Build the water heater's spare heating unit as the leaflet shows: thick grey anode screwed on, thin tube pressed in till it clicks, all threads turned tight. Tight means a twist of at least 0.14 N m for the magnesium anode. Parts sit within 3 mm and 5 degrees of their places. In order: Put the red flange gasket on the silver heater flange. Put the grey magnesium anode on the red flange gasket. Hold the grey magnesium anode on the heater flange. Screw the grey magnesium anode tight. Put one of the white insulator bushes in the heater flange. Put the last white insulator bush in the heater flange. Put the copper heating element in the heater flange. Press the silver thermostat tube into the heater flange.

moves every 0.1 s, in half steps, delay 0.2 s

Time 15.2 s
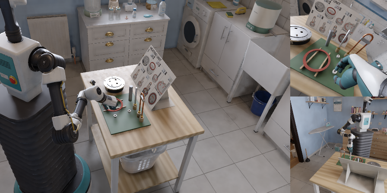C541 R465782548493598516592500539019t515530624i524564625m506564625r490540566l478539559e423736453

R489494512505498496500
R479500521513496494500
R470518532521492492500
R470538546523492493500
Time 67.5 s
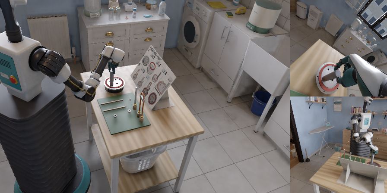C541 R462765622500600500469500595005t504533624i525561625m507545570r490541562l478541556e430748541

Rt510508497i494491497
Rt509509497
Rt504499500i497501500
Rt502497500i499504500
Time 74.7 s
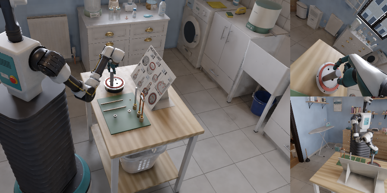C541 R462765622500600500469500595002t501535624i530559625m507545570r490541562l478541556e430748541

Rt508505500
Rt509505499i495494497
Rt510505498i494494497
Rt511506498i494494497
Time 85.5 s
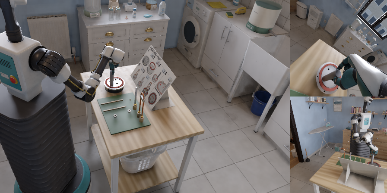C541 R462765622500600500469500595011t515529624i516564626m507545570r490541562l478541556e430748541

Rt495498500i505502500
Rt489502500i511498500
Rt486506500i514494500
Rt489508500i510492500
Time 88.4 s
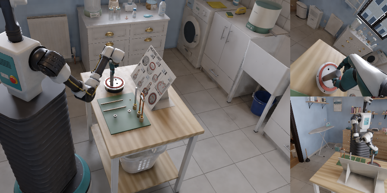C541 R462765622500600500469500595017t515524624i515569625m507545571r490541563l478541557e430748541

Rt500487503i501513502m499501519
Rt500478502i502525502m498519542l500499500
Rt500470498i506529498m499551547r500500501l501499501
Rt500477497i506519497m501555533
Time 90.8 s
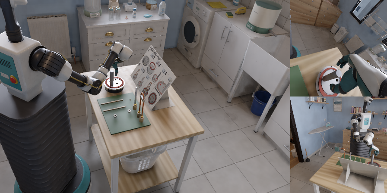C541 R461765621500600501420499561058t515509624i524582625m506581625r491540566l479540559e438740548

Rt500504500i500495500m500495500
Rt500504500i500495500m500495500
Rt500504500i500495500m500495500
Rt500504500i500495500m500495500
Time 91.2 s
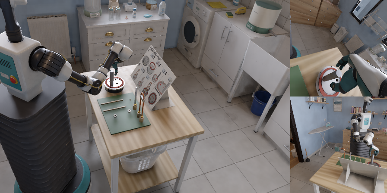C541 R461765621500600501421499561047t515514624i524576626m506575625r491540566l479540559e438740548

Rt500505500i500495500m500495500
Rt500505500i500495500m500495500
Rt500505500i500494500m500495500
Rt500505500i500495500m500495500
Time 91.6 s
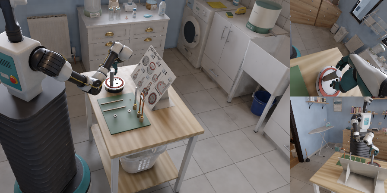C541 R461765621500600501421499561036t515519624i524570626m506569625r491540566l479540559e438740548

Rt500505500i500494500m500495500
Rt500505500i500494500m500498500
Rt500505500i500494500m500501500
Rt500505500i500499500
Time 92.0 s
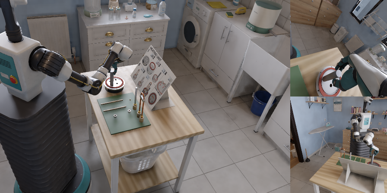C541 R461765621500600501421499561024t515525625i524563626m506564626r491540566l479540559e438740548

Rt500505500i500500499
Rt500506498i499494498m500496499
Rt501517494i498487496m500490496r500500497l500500498
Rt502521492i497484495m499488495
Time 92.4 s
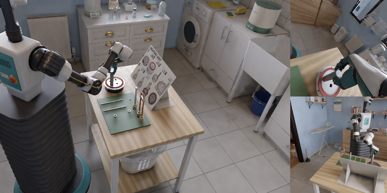C541 R461765621500600501421499561019t515529624i524562626m506565625r491540566l479540559e438740548

R498498499t502520493l500500497
Rt502520493r499500497
R498498499l501501498
Rr500500497l501501498
hold
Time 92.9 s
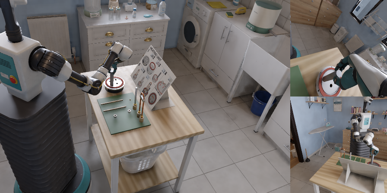C541 R461765621500600501421499561017t515530624i523561626m505563625r490540561l479540555e438740548

Rt503523492i498485495m500489496r500501497l500500498
R498498499499502498500t503528490i498483494m500487495l500500498
R498496499498516499500t503529488i497482493m500486494r500501497l500500498
R498496499498530499500l500501498
R499496498498540499500t503526490i496485494m500488495r500501498
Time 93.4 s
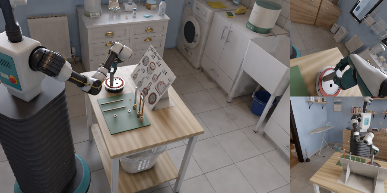C541 R461765621500600500422500563016t515530624i525560626m506562625r490541558l479541552e438740547

R499496498500542500500t504522493i497487495m500490496
R500498500500544500500t506524491i497486495m500488495r499501499
R500498500499544498500t508527490i497485494m499485494r499501499
R502496499499540498500t509529488i497484493m499484493
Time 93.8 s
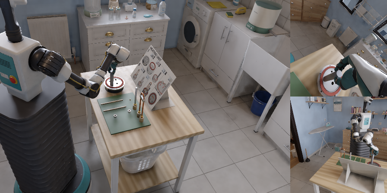C541 R461765621500600500441500581016t511531624i524559625m506564625r490542556l478542551e435744543

R502496499499534498500t510529489
R502496499501526498500t512529489i497485494r500501500
R502496499501518498500
R502496499499514498500
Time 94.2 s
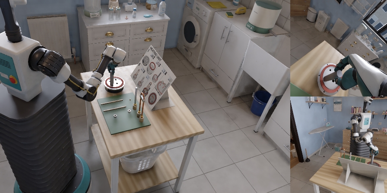C541 R461765621500600500460500592015t509531623i524558625m507564625r490543556l478542551e431747541

R498496499500496500500t514529488
hold
R500498500500494500500
hold
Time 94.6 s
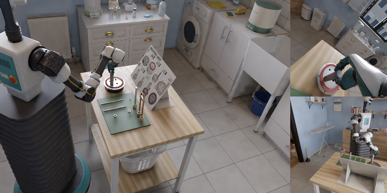C541 R461765621500600500460500592015t510531624i524558625m507564625r490543556l478542551e431747540

R498496499t514529488
R496496499500500500500
hold
Rt516529487i496485493m499483492
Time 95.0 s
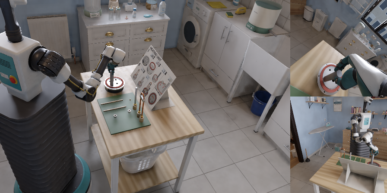C541 R461765621500600500461500592015t511531624i524558625m507564625r490543556l478542551e431747541

hold
Rt512521493i497489496m499488495
R498496499t503507499i500497499m499497499
Rt500499500i501501500m500501500
Rt500497500i501503500m500503500
Rt500495500i500507500m500505500
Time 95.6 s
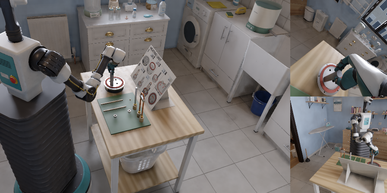C541 R460765621499600500460500592017t511529624i524559625m507564625r490543556l478542551e431747541

Rt502490500i500515500m500511500r500500503l501498503
Rt503493500i499512500m500508500r500498506l501498506
Rt503497500i499507500m500502500r500499504l500499504
Rt502500500i499500500r500498505l500499502
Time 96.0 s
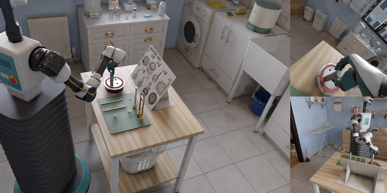C541 R461765621499600500461500592038t512521624i524572625m507575625r490542559l479540554e431747540

Ri500499500l500500502
Rr500498504l500500503
Rt501500500r500500502
Rr500500502
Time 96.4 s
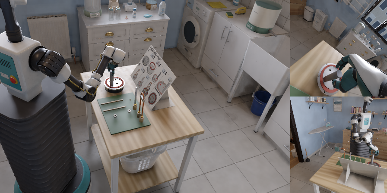C541 R460765621499600500461500592037t514521624i524572625m507573625r490540564l478539557e431747540

Rl501500501
R498486499
R498470499
R498456501
R498454501
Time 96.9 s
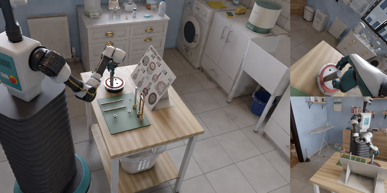C541 R460764621499600500461500592037t515521624i524572625m507573625r490540566l479539559e431747541

R498466499
hold
hold
hold
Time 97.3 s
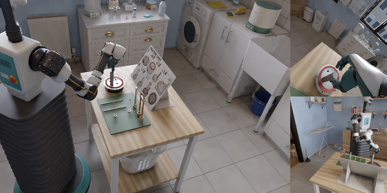C541 R461758621500600500461500592037t515521624i524572625m507573625r490540566l479539559e433745543

hold
Rt500496501i499506501m499495497
Rt500486502i497517502m498480485
Rt500475501i494524501m499473468
Rt500473498i493526497m501478460
Rt500481497m501492470
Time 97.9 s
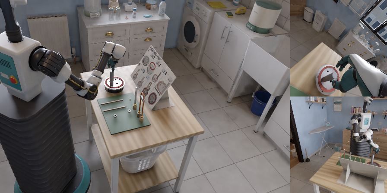C541 R461758621499600500461500592049t515507626i521589628m505553609r490540566l479539559e433745543

Ri497508497m501500483
Rm500500492
Rm500499495
hold
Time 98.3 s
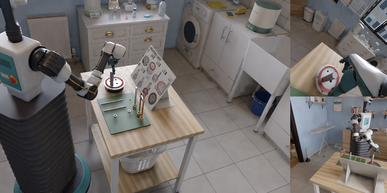C541 R461758621499600500461500592070t515489623i516603625m506545578r490540566l479539559e433745543

hold
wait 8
R500480485501498496500t501510501i500494501
R506468465502496493500t501516501i500488501
R518472432507494490500t500515501i500489500
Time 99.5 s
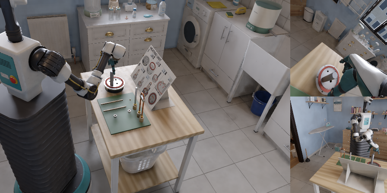C541 R461758621499600500461500592070t515489623i515603625m506544574r490540566l479539559e433745542

R527492407509492487500t500512500
R536516394511492486500t500513500i500493499
R540534395511494486500t500513500i500489500
R536554402507494490500t500512500i500488500
